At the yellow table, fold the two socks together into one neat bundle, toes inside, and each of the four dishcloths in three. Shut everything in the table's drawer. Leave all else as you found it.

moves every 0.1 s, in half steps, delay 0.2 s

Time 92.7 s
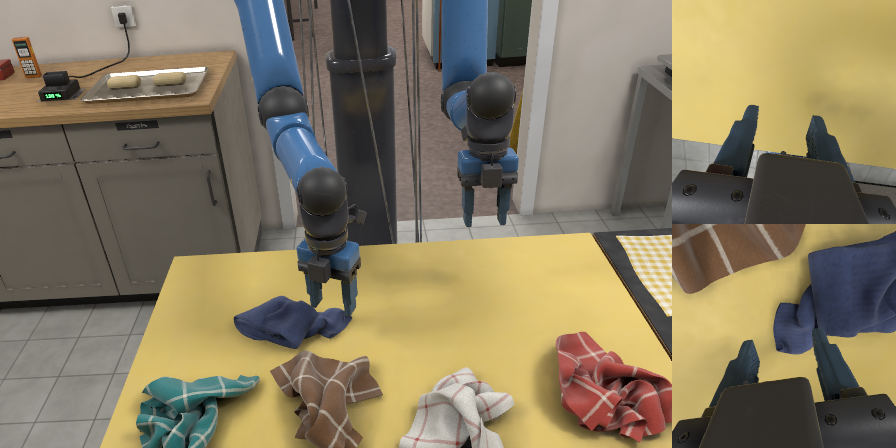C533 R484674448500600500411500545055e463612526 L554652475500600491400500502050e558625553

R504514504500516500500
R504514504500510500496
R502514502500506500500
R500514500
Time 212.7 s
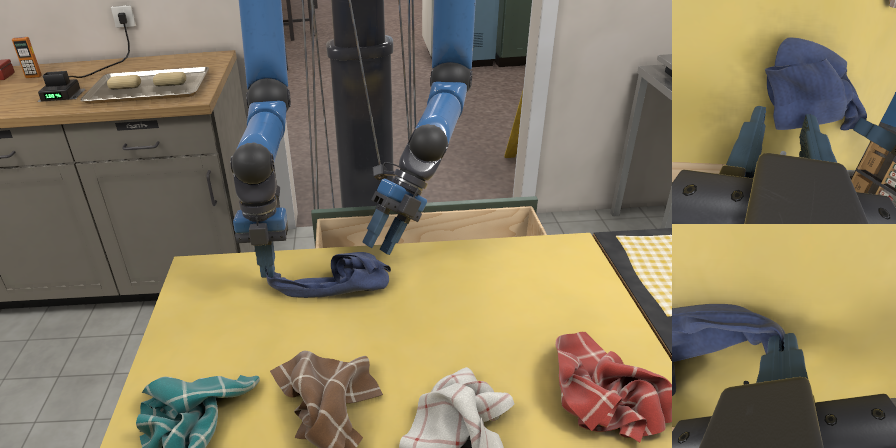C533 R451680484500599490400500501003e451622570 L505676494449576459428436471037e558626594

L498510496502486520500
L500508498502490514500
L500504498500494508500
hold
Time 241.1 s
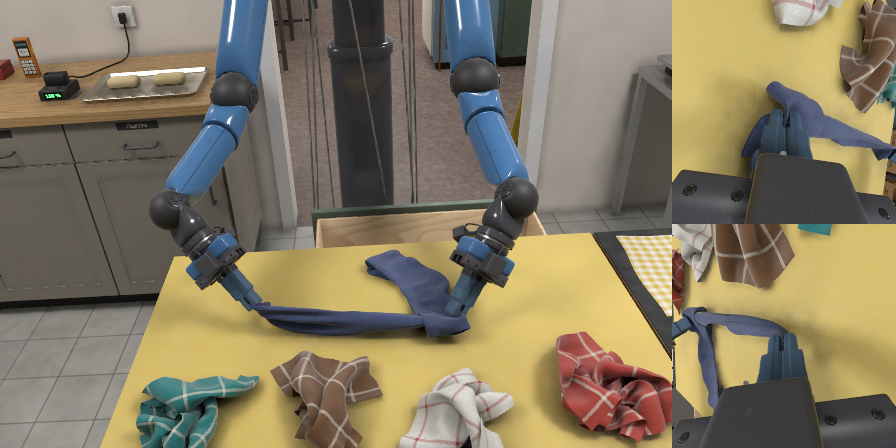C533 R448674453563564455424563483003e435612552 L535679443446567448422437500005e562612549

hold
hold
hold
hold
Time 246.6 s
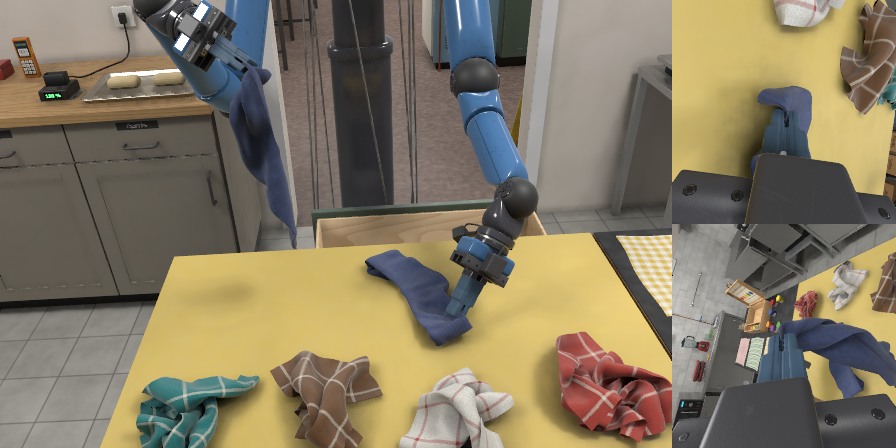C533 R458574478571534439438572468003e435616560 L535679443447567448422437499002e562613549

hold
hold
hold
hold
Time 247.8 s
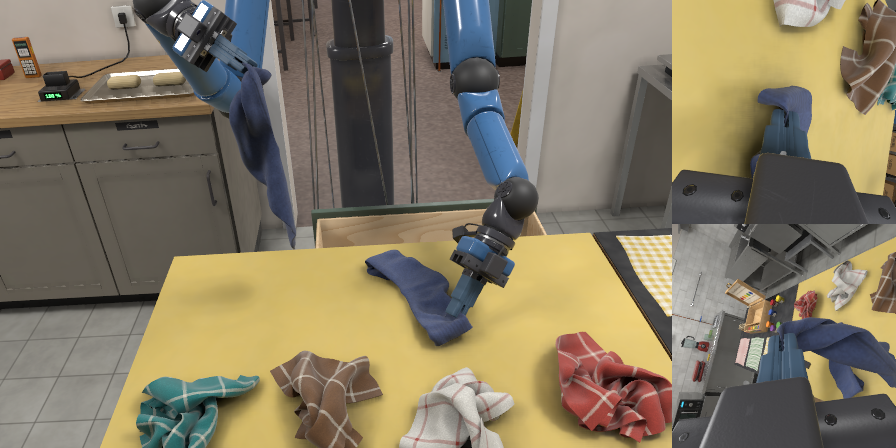C533 R458574478571534439438572468003e435616560 L535679443447567448422437499002e562613549

hold
hold
hold
hold
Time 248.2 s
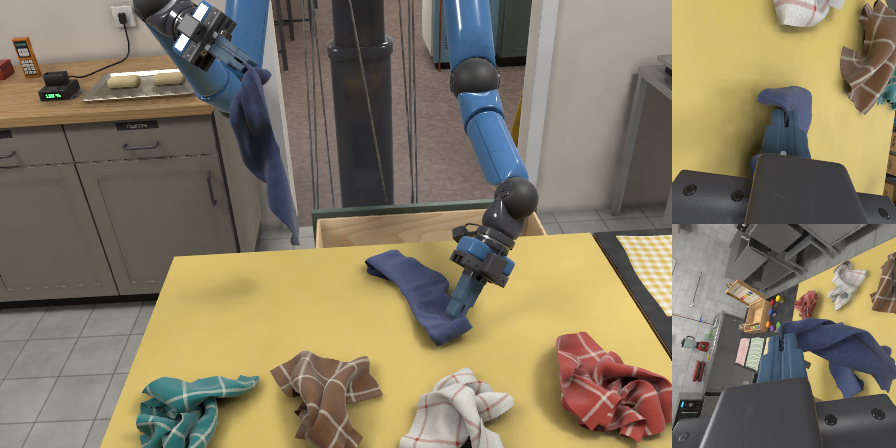C533 R458574478571534439438572468003e435616560 L535679443447567448422437499002e562613549

hold
hold
hold
hold
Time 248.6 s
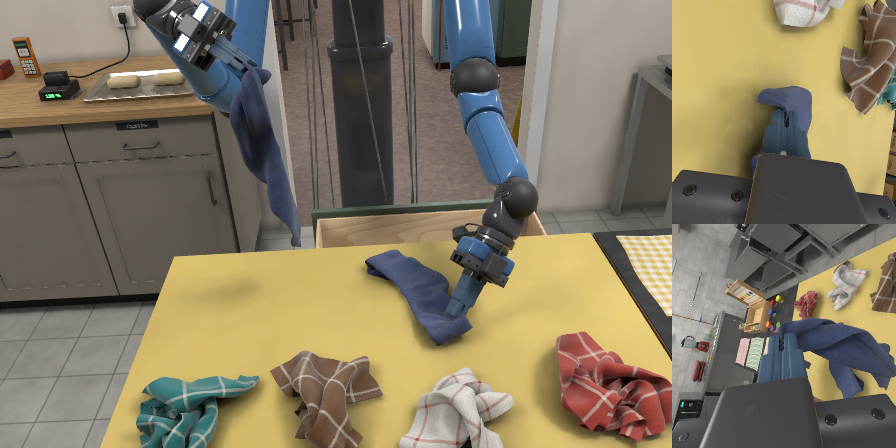C533 R458574478571534439438572468003e435616560 L535679443447567448422437499002e562613549

hold
hold
hold
hold
hold
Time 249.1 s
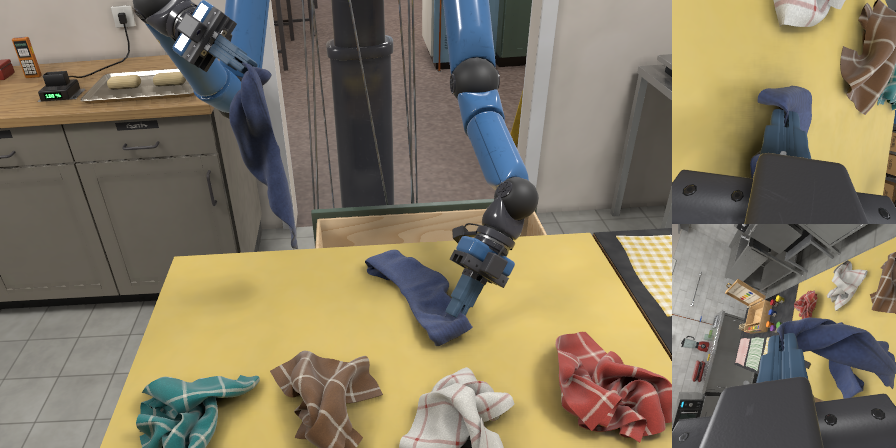C533 R458574478571534439438572468003e435616560 L535679443447567448422437499002e562613549

hold
hold
hold
hold
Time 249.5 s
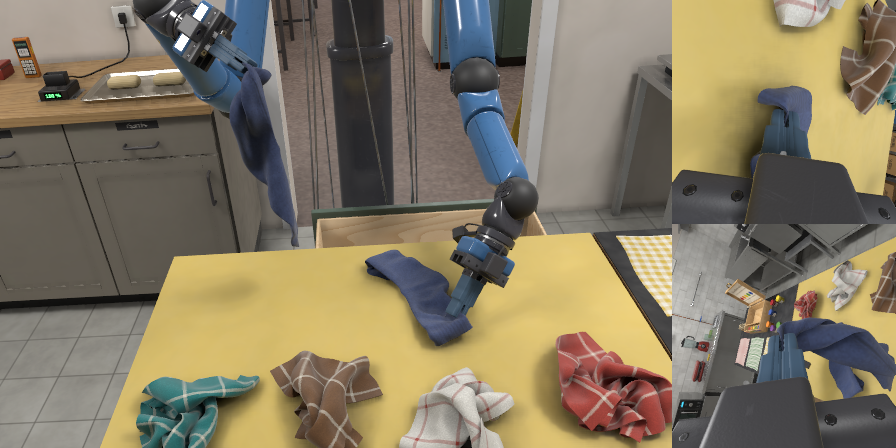C533 R458574478571534439438572468003e435616560 L535679443447567448422437499002e562613549

hold
hold
L500480508498500498500
L500460518496500498500
R500498502 L500440528494498498500
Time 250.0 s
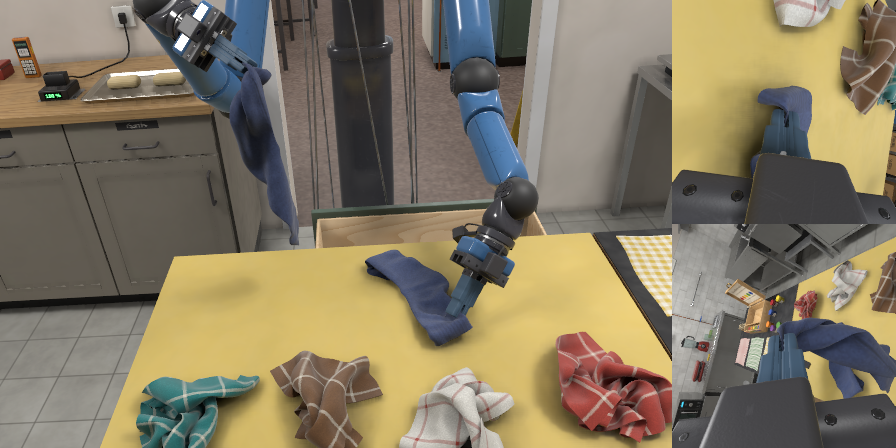C533 R458574478571534439438572468003e435616560 L535678444447567448422438499002e562614551

L500426536494498498500
L498422538492498496500
L498422536490496496500
L500422536490496494500
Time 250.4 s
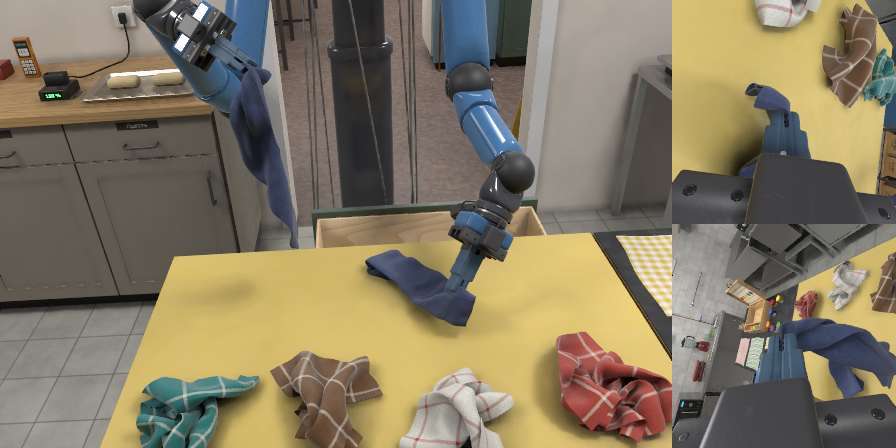C533 R458574478571534439438572468003e435616560 L536666449449566445421439500002e561619561

L504422536488496492500
L512420538486494492500
L518418540486492490500
L524420538486490486500
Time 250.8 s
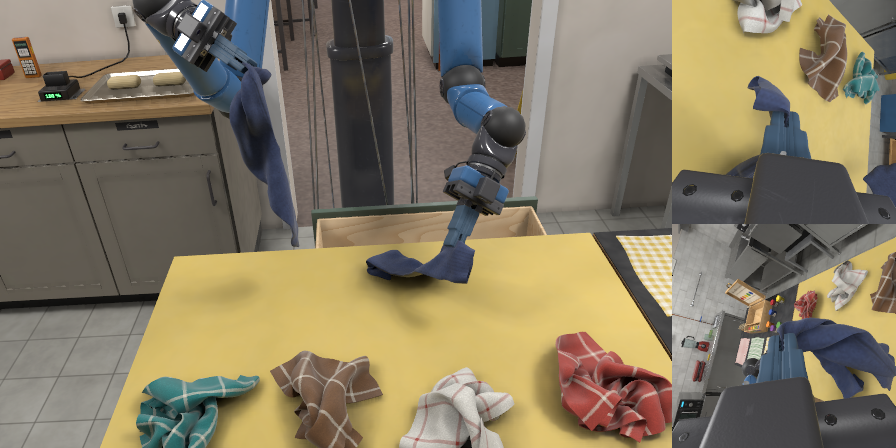C533 R458574478571534439438572468003e435616560 L536649457454564438418443503002e560623573

L528422536484490486500
L530428532484490484500
L530434526488490482500
L530440520490490482500
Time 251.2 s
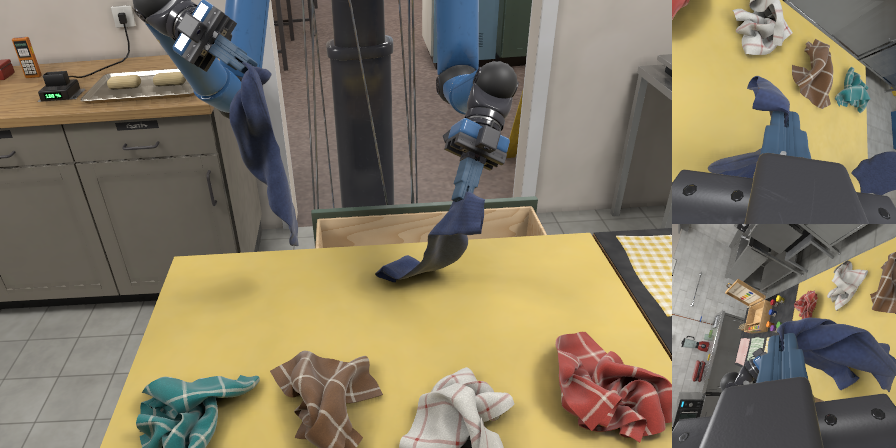C533 R458574478571534439438572468003e435616560 L542629467466559427412453503002e559626584

L530446516490488482500
L532450514492486480500
L532450514494486476500
L534454512496484474500
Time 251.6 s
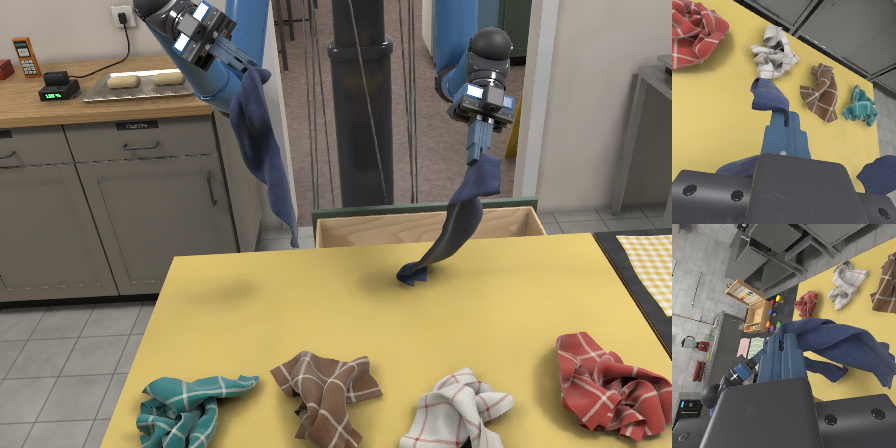C533 R458574478571534439438572468003e435616560 L548618471479557420407464499002e559626586

L538458510496482472500
L540462508498480472500
L538466506498480472500
L530474502500484476500
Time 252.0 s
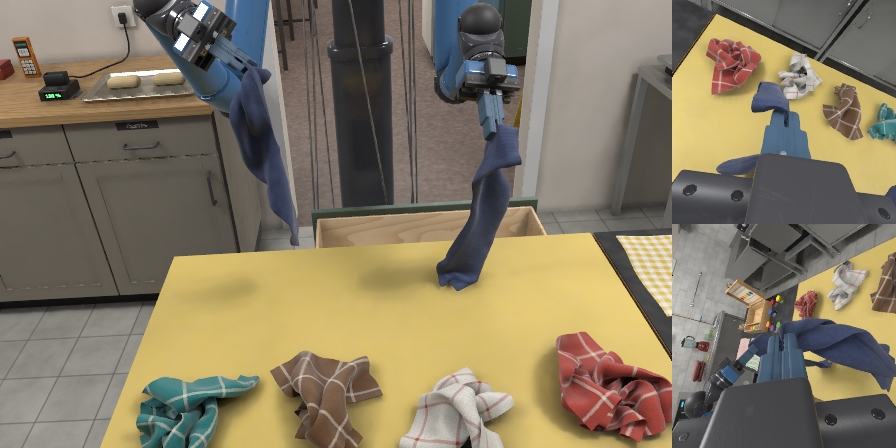C533 R458574478571534439438572468003e435616560 L556607474500555417402482488002e558626584

L522486502500488484500
L512494500500494492500
L504498500500498496500
hold
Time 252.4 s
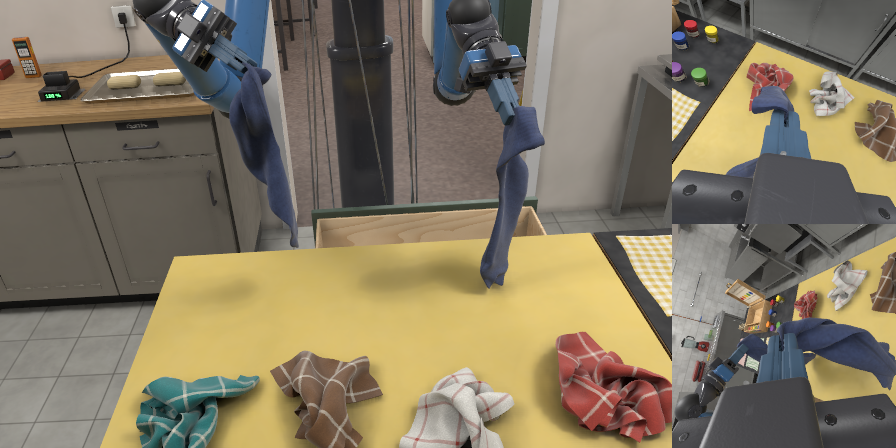C533 R458574478571534439438572468003e435616560 L563602474520553418403499476002e557625581

hold
hold
hold
hold
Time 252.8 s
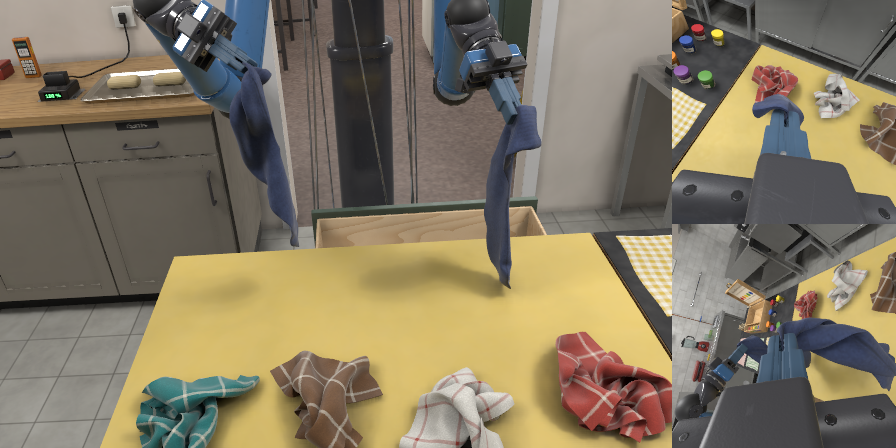C533 R458574478571534439438572468003e435616560 L563602474521553418403500476002e557625581

hold
hold
hold
hold
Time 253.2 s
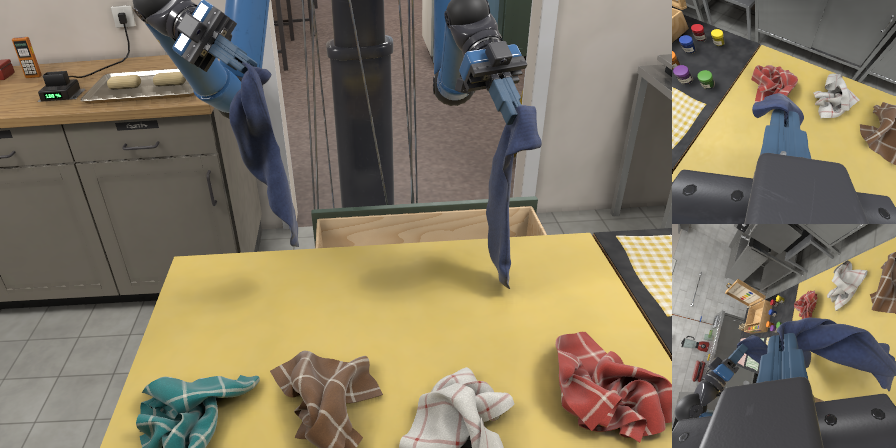C533 R458574478571534439438572468003e435616560 L563602474521553418403500476002e557625581

hold
hold
hold
L506514506
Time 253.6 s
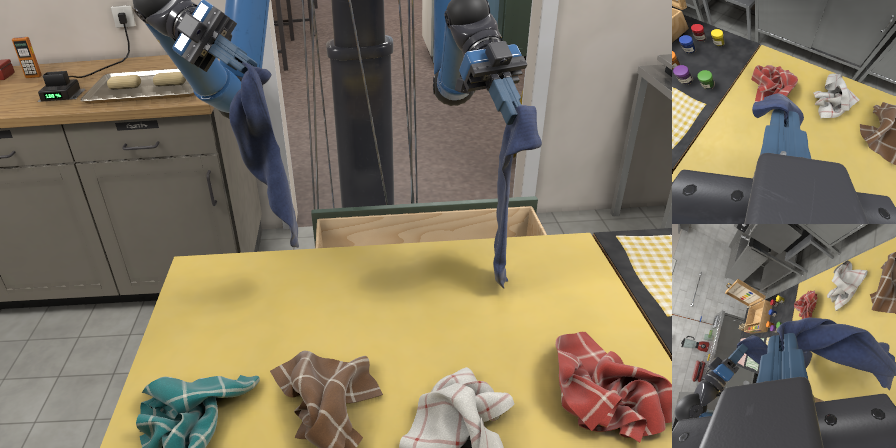C533 R458574478571534439438572468003e435616560 L563602474521553418403500476002e557625581

L514532510
L518550514
L516560518
L506562520
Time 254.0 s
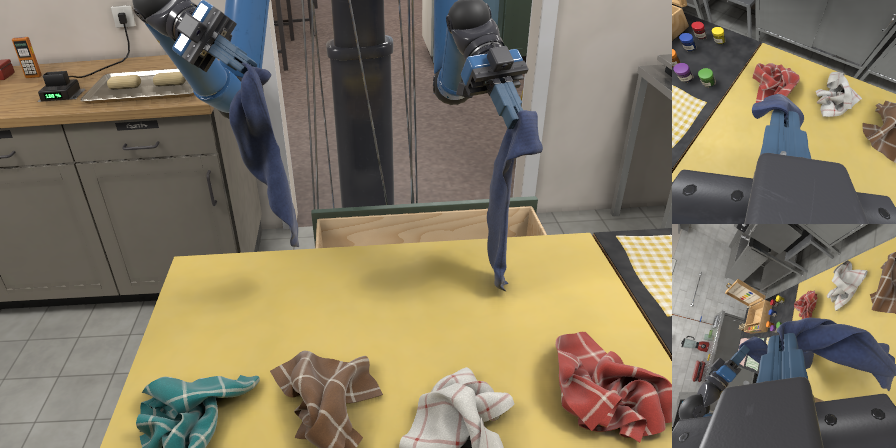C533 R458574478571534439438572468003e435616560 L565607475521553418403500476002e558626588

L496562518502502498500
L482562516504504492500
L472560516506508488500
L464558516508510486500
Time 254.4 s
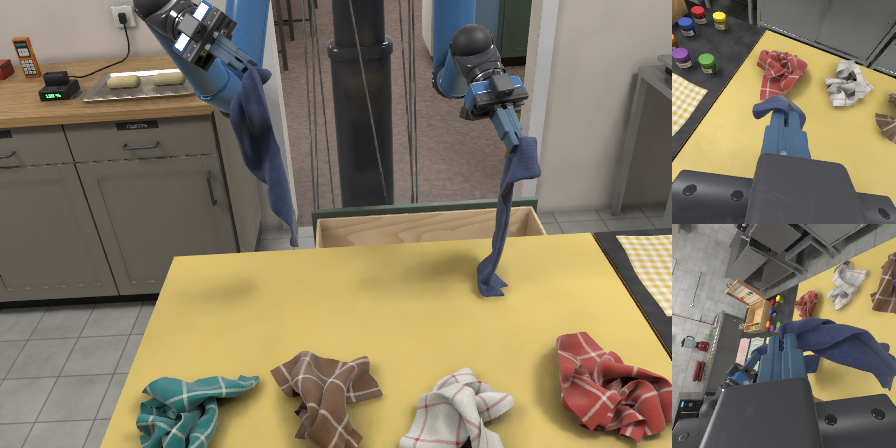C533 R458574478571534439438572468003e435616560 L566621479521553418403502477002e559627599

L458558516508512486500
L454558516508514484500
L456554514510514482500
L458552512510514482500
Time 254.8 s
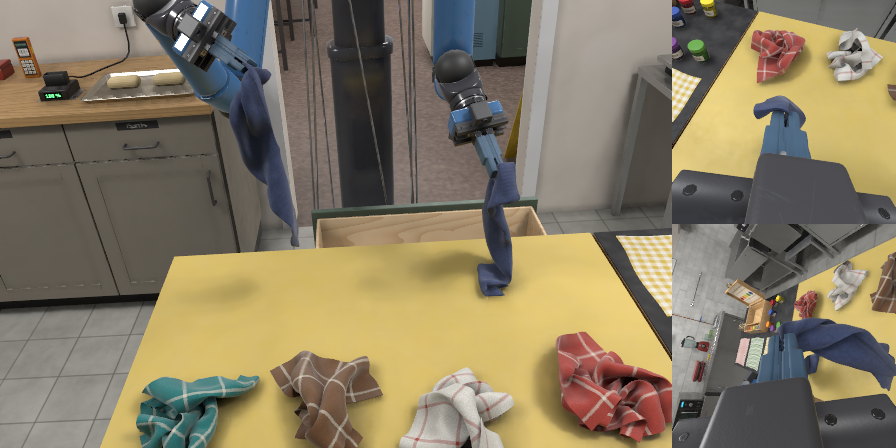C533 R458574478571534439438572468003e435616560 L557634483520556419402514485002e560626605

L460552510510514482500
L460552510510516480500
L460552510510518478500
L460550508512520478500
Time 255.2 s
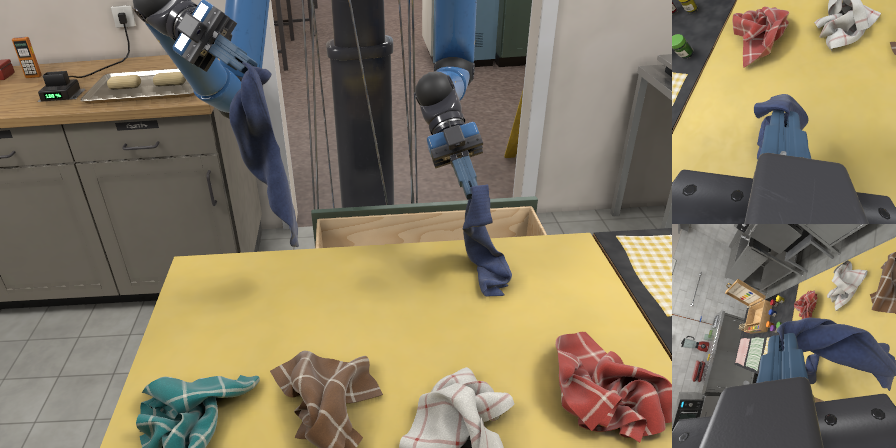C533 R458574478571534439438572468003e435616560 L549644485520558421404527495002e561626606

L458548508512520476500
L456546508512520476500
L456544506512522476500
L456542504512522476500
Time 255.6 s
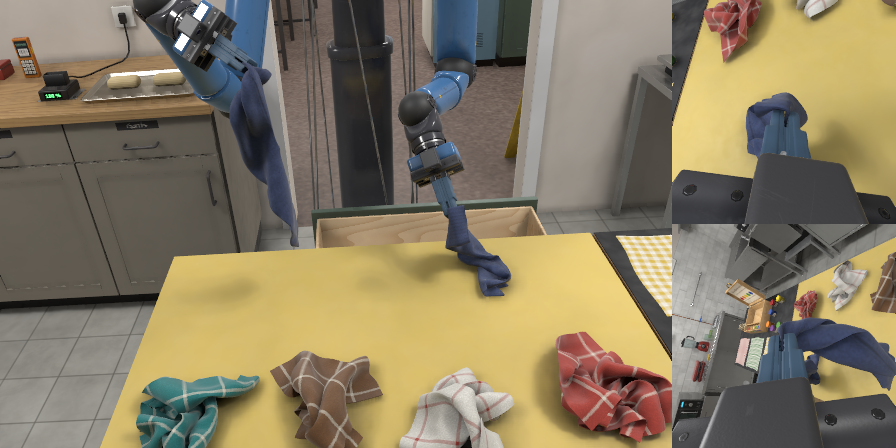C533 R458574478571534439438572468003e435616560 L540656487520561423410543511002e562626605

L456538504510522476500
L454536504510522478500
L454534502510520478500
L452532500512520478500
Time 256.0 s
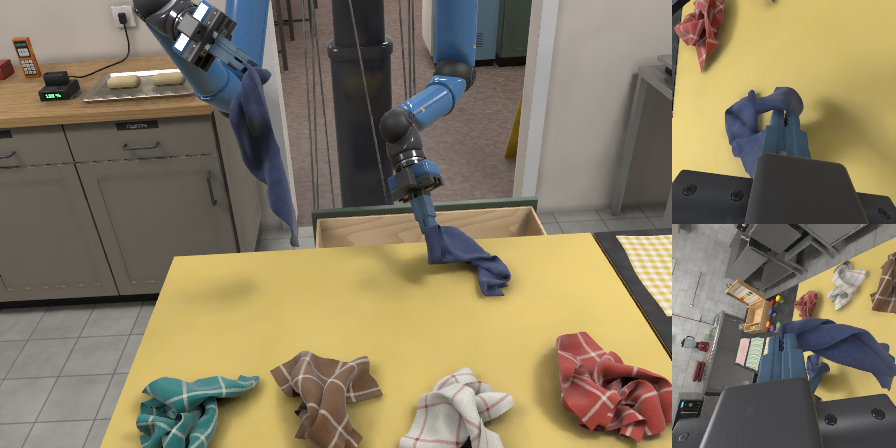C533 R458574478571534439438572468003e435616560 L529666489519564425425559531002e560627600

L452530498512522478500
L452528498510522480500
L450526498510522480500
L450524498510522478500
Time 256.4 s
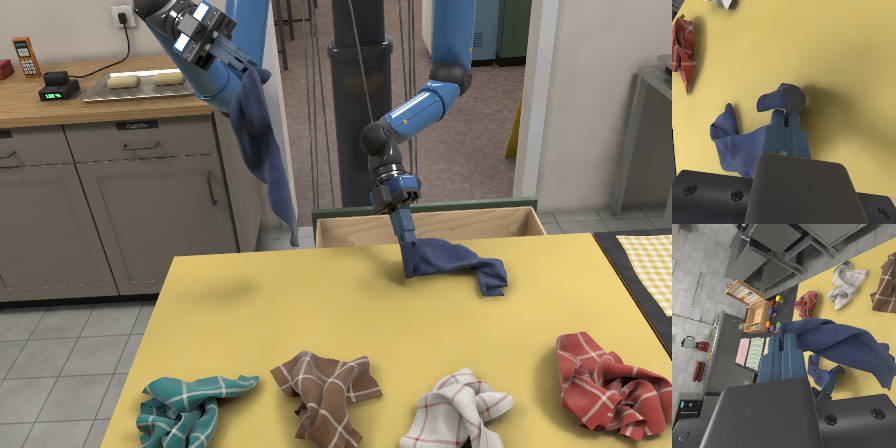C533 R458574478571534439438572468003e435616560 L518674488518566427443567547002e555626593

L452520498510520480500
L460514498508516484500
L472510498506512490500
L486506498504506496500
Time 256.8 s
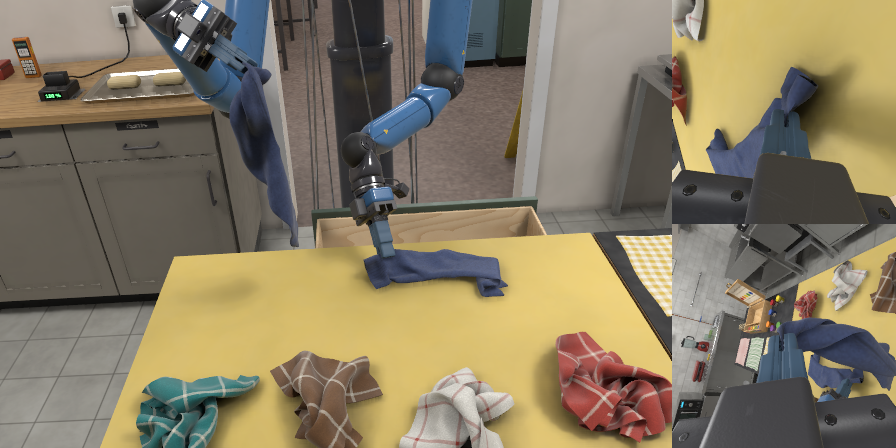C533 R458574478571534439438572468003e435616560 L507679488518568429462571559002e549626588

hold
hold
hold
hold
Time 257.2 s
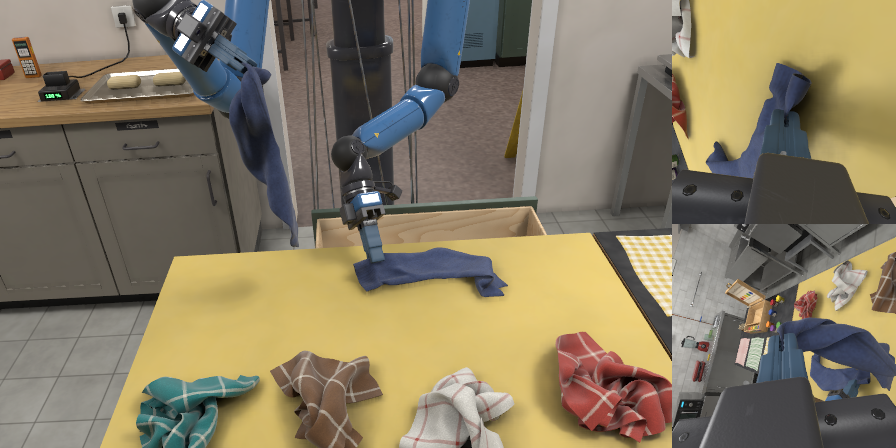C533 R458574478571534439438572468003e435616560 L505680488517570430466571562002e548625586

hold
L510488500498496504500
L520476500496490510500
L530464500492484514500
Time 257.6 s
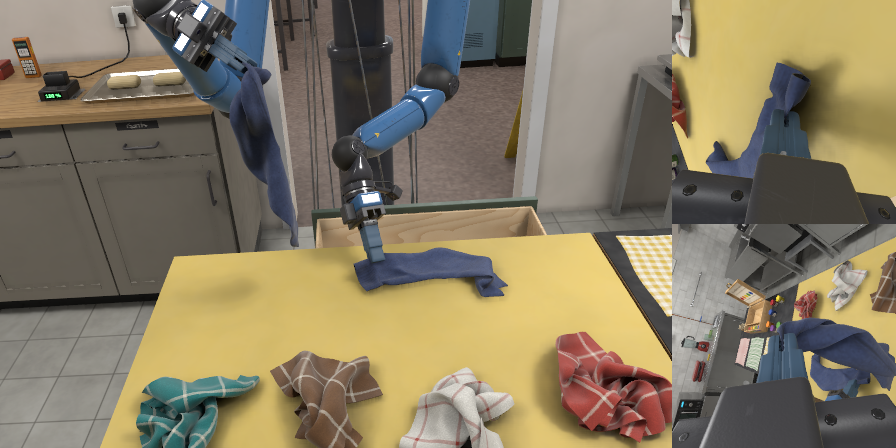C533 R458574478571534439438572468003e435616560 L505679488517569430466571562002e548625586

L538456498490480518500
L542450498490478520500
L544446496490478522500
L546446496490478522500
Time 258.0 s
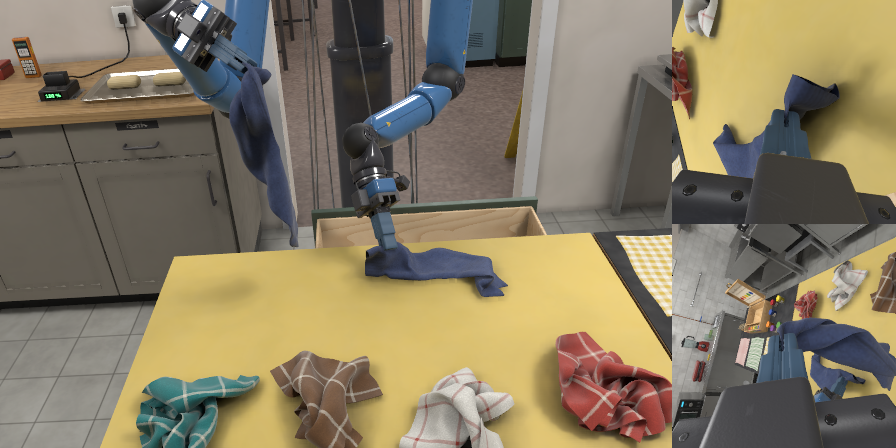C533 R458574478571534439438572468003e435616560 L513669487518567428447568551002e553626591

L546444496488478522500
L548440496488480520500
L550440498490480520500
L550436496490478522500
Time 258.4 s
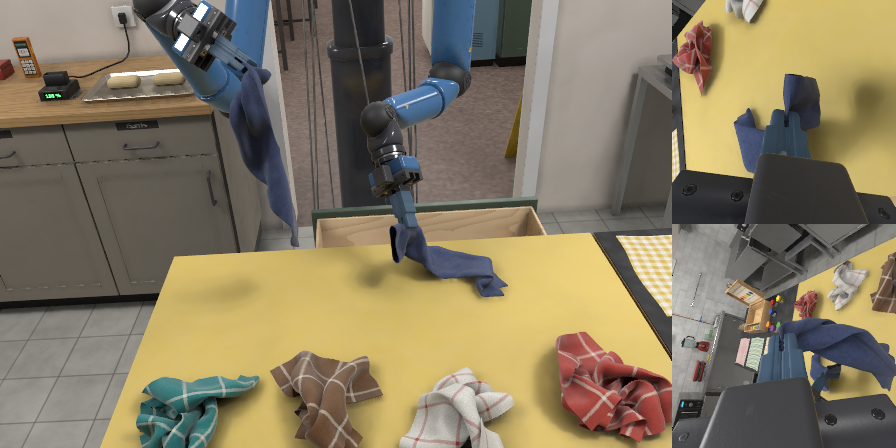C533 R458574478571534439438572468003e435616560 L522659486518565426431562537002e557626595

L552432494488478524500
L556430494486478524500
L558426494486480524500
L558424494488480524500
